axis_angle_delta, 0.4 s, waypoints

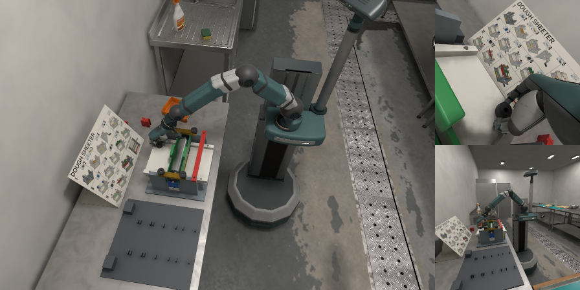R 275 -638 120, -1 0 -100, 32 -95 0, 18, tips 15 23 124, 15 69 125, 6 44 74. Base. Camera 1099 -242 1305, -59 -7 -80, -14 99 2

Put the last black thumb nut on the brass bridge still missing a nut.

position: 0.0 0.0 0.0; rotation: -0.53 0.67 -0.52 0.1; gripper: 0.0; thumb: 0.0 0.5 -0.1; index: 0.1 -0.6 -0.1; middle: 0.0 0.0 0.0
base: 0.0 0.0 0.0
